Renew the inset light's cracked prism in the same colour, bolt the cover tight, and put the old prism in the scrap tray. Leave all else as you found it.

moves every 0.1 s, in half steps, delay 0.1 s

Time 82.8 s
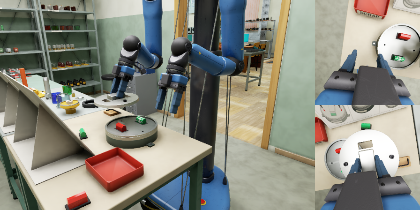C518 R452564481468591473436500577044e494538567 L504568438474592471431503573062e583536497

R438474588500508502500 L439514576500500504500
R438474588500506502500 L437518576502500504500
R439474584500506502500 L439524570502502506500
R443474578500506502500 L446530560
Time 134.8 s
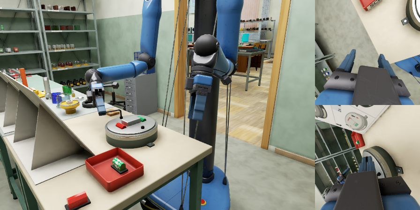C518 R442577460528549418484587546005e487537558 L528566411481592467495533594070e575537496

R493504520502532502500
R493504522500532502500
R495500522500532502500
R495498522500534500500
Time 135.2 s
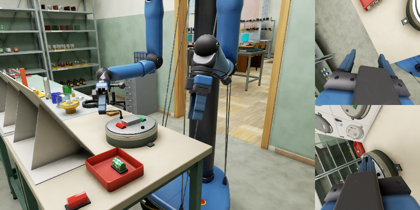C518 R441578463510550414493587549005e495538564 L528566410481592467495533594070e575537496

R497500522500532500500
R499500524500534498500
R499500524500534498500
R501500524500532498500
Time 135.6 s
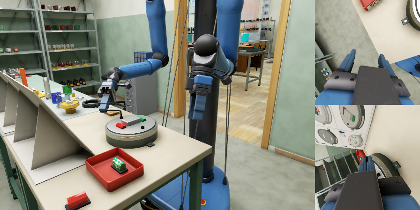C518 R441577468488550414505587550005e503537573 L528566410481592467495533594070e575537496

R501500516500522498500
hold
hold
hold
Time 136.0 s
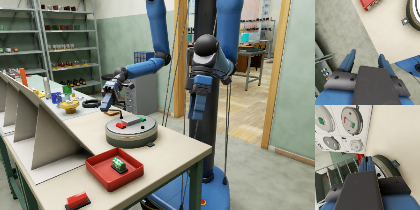C518 R441577470478550416510587549005e507535578 L528566410481592467495533594070e575537496

R498502498500490496500
R498502490500480496517
R498502488500480498500
R500502492500484500500
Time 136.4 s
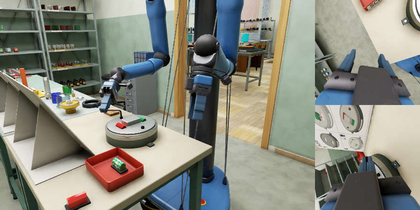C518 R441578468486550414506587550005e505536575 L528566410481592467495533594070e575537496

R500502496500490498500
R500500498504496496500
R502502496522498499500
R504502496542498500500
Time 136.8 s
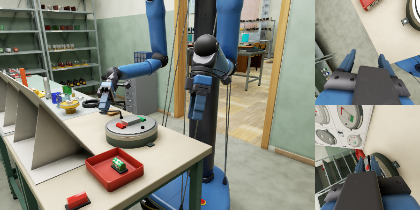C518 R441578468493553416505585553022e503537572 L527566411481592467495533594070e575537496

R504502498560500498500
R504506500572500497500
R502506502578500495500
R502506506576502495500
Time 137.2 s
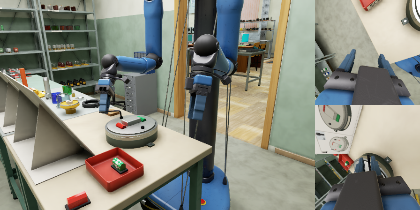C518 R442579467494586449505551586022e494538564 L528566411481592467495533594070e575537496

R504504506566502497500
R506500508554504494500
R507498522530526493500
R510498538508548494500
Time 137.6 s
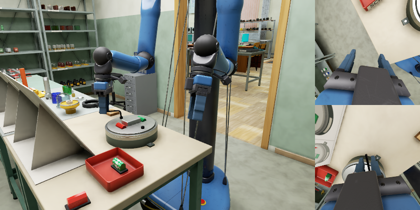C518 R442580469497600492511509599022e482535544 L528566410481592467495533594070e575537496

R516500545500556496500
R520504547500560496500
R526504543500560494500
R530504539500560494500
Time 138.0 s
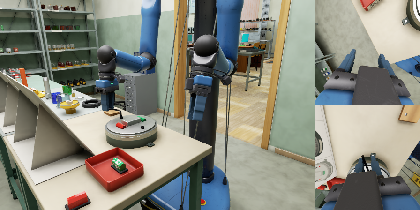C518 R445579476496600493552508585024e485536548 L528566410481592467495533594070e575537496

R535506537500560492500
R539506534500560492500
R545506532500562492500
R549506526500562492500
